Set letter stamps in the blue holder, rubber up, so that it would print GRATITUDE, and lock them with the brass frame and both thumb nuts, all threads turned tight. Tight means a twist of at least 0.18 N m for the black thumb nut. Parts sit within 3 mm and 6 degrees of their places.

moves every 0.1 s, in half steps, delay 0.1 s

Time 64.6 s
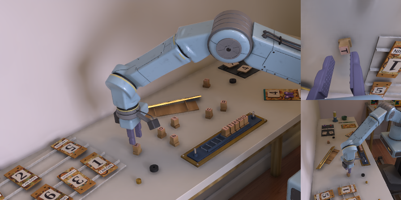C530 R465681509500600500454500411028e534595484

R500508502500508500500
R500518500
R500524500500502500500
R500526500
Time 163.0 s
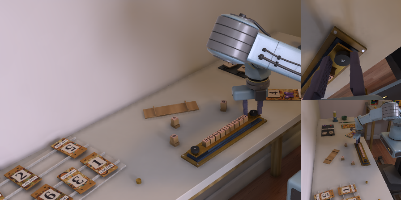C530 R562686541500600500600500500032e534593477

R504498501
R504498501500496500500
R504498503500480500500
R501500506500458500500
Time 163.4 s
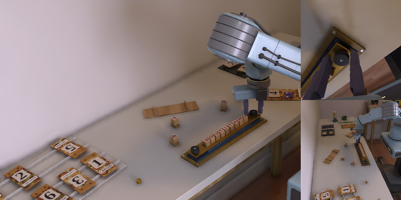C530 R563686541500600500600500501032e534593478

R499500510500428500500
R496500512500402500500
R492498513500390500500
R488498511498390500500
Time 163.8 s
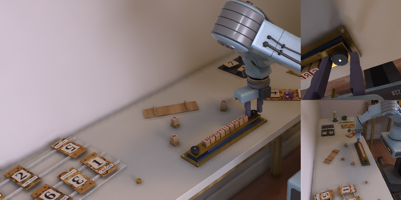C530 R563686543500600500587500550032e538586482

R487500508498392500500
R487500506500390500500
R488500502500390500500e531468522
R486500500500390500500
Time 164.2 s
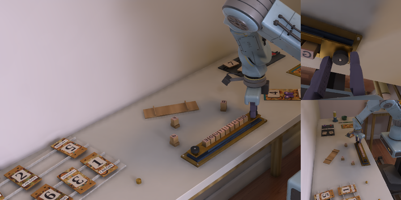C530 R560686545500600500521500598032e546577489

R486500498500390500500
R487500494500392500500
R487500492500392498500
R489500490500400498500
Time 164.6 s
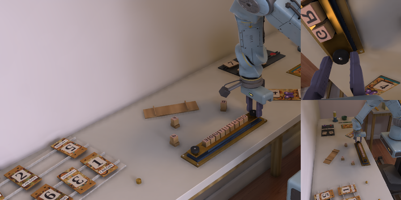C530 R557686544500600500441500581032e554570494

R495500491498426500500
R499500494498456500500
R501500496500480500500
R505500497500496500468
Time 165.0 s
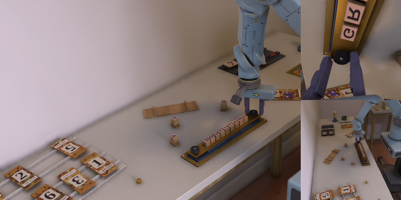C530 R556686542500600500407500537032e560567498

R504500499
R502500500
R502500500500500500500
hold
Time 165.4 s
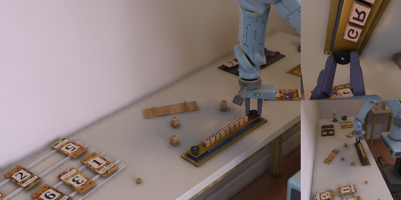C530 R556686542500600500406500535024e560566498

hold
R502502502500512500500
R502504502500526500500
R503504505500548500500
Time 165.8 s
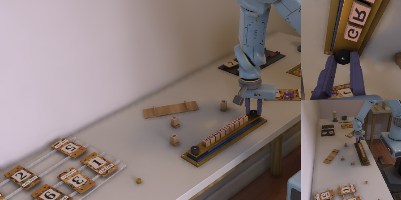C530 R556686542500600500407500537024e560566498

R505504505502568500500
R507504505500578500500
R507502505500580500500e465526477
R507502505500580500500
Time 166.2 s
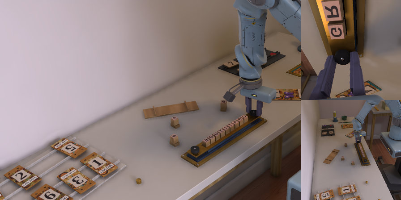C530 R557686543500600500431500573025e556569495

R506502503500576500500
R506502503500578500500
R504502501502580500500
R502502498502580500500
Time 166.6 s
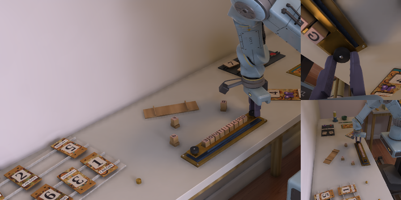C530 R560686544500600500482501598025e549574491

R498502500502578502500
R495502503504580503500
R491504505504576503500
R491506509506558503500
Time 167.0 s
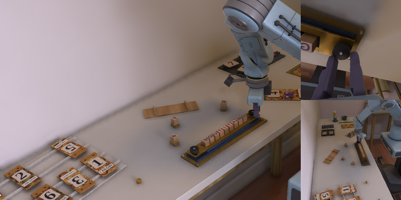C530 R562685542501600498538501592021e544579487

R490508515506538503500
R490510517506520501500
hold
R491512519508506501500
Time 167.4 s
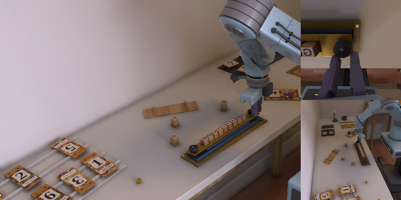C530 R562685541501600497563502578017e542581484

hold
hold
R501510520506502501518
R508506517
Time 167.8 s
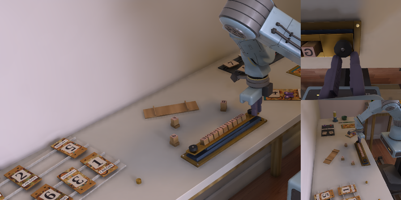C530 R562685540500600497564502577015e542581484

R504506513506498499500
R495504505504490499500
R491500507502470500500
R488500511502454500500
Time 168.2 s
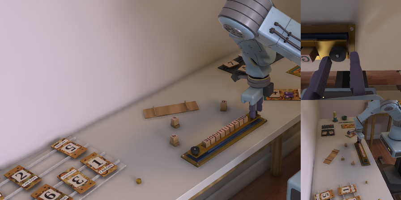C530 R563685543500600499561500579033e542581485

R489502509502458500500
R491502505500472500500
R494500499500486500500
R497500495500496500467
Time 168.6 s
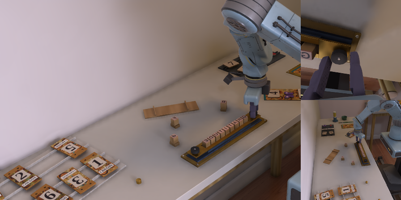C530 R561686544500600500537500593033e545579487

hold
hold
R500500500500500500500
hold
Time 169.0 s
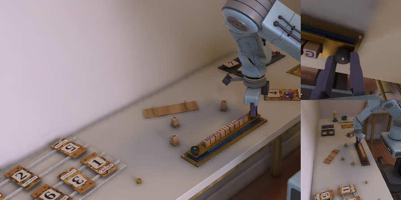C530 R560686543500600500535500594024e545578487

hold
hold
hold
R502500500500512500500
R504500501500526500500
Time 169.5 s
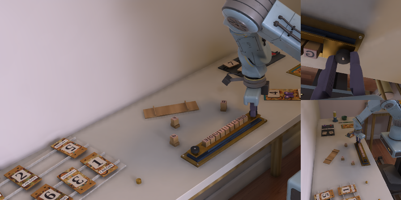C530 R560686543500600500535500594023e545578487

R504500499500532500500
R504500499500532500500
R502500500502522500500
hold
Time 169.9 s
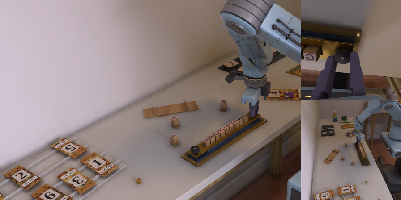C530 R561686543500600499551500586024e543580486

hold
R500500502500502500510
R500500502500502500508
hold
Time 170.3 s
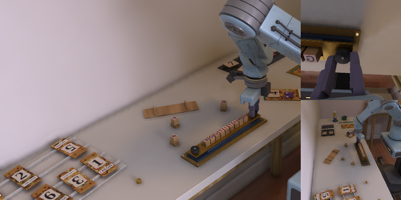C530 R561686543500600500554500584025e543580485

hold
hold
R502488500
R501472504500496500540
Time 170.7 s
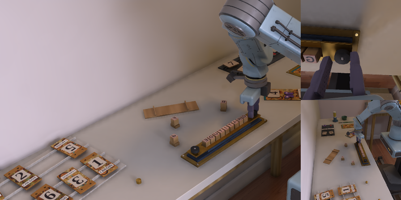C530 R561685543500600500555500584032e543580485

R497450508500480500500e522468485
R490432513500462500500
R485424518500440500500
R480420526500424500500
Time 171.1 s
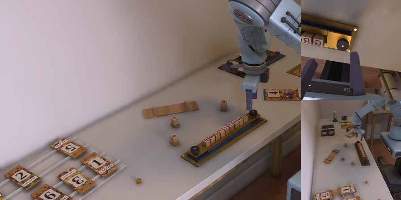C530 R560673545500600500536500593066e548573483

R478418527500418498500
R481424524500424498500
R488450516500448500500
R492472511500470500500
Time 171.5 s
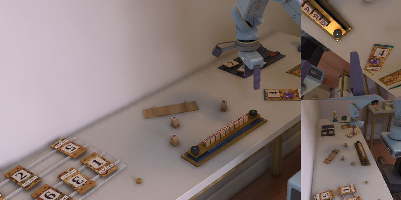C530 R556656551500600500479500598072e561561483

R495488503
R498498500500498500500
hold
hold
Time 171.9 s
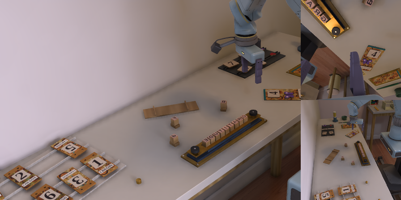C530 R555654551500600500471500596072e564559483

R500500500
hold
hold
hold
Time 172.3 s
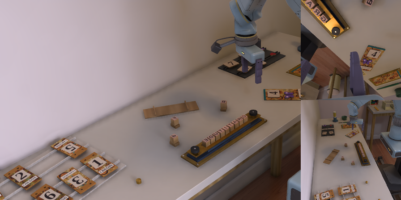C530 R555654551500600500471500596072e564559484

hold
hold
hold
hold
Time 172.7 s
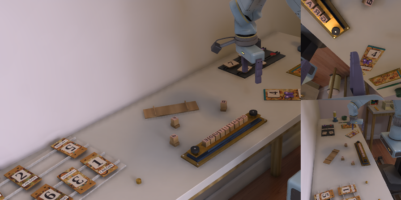C530 R555654551500600500471500596072e564559484

done
